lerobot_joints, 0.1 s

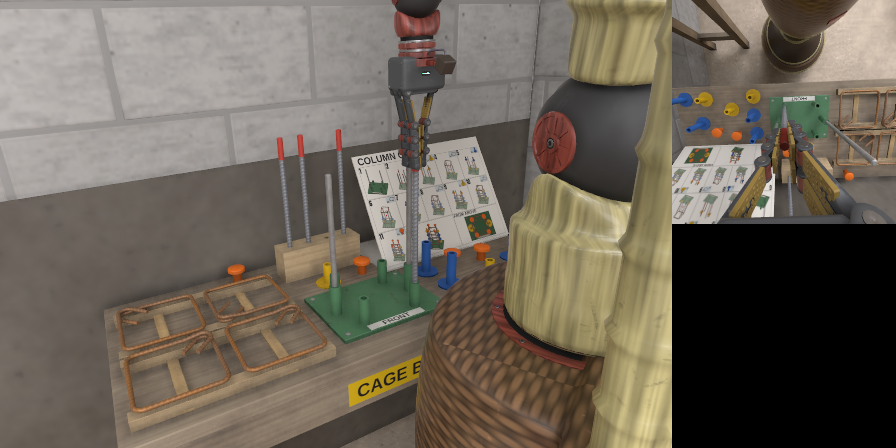R joints 39 -7 31 106 0 49 -14, 378 -283 326, 0 0 -100, 42 91 0, 12. Torso joints 223. Base. Camera -25 481 518, 58 -74 -35, -80 -60 -5
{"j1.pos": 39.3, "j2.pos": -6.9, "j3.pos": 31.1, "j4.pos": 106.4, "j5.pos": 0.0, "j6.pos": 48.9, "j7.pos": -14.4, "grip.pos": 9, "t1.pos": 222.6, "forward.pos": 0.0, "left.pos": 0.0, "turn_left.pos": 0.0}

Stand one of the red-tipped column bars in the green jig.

{"j1.pos": 39.3, "j2.pos": -6.9, "j3.pos": 31.2, "j4.pos": 106.4, "j5.pos": 0.0, "j6.pos": 48.9, "j7.pos": -14.3, "grip.pos": 20, "t1.pos": 222.6, "forward.pos": 0.0, "left.pos": -0.2, "turn_left.pos": 0.0}
